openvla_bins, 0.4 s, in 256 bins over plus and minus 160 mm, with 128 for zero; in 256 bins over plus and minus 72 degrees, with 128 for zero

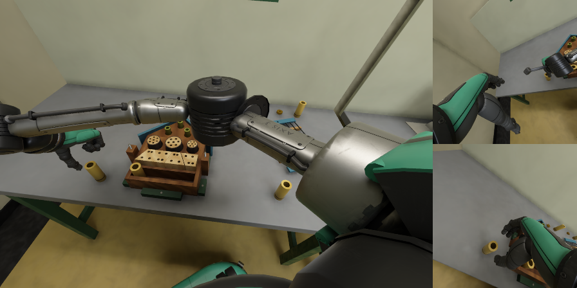R -353 32 469, -13 67 73, 11 -72 68, 52, tips 15 13 125, 24 80 125, 7 81 126, -10 40 66, -21 40 59. L -469 -8 124, -5 67 74, 31 71 -62, 96, tips 15 12 123, 21 -106 124, 4 -106 125, -13 -107 122, -28 -104 102. Base. Head -28 43. Camera 504, 4 -67 -74

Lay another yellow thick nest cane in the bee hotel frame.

129 121 120 129 132 125 138 128 128 128 128 128 128 128 128 128 128 128 128 128 128 128 128 128 128 128 128 128 255 128 128 128 128 128 128 128 128 128 128 128 128 128 128 128 128 128 128 128 128
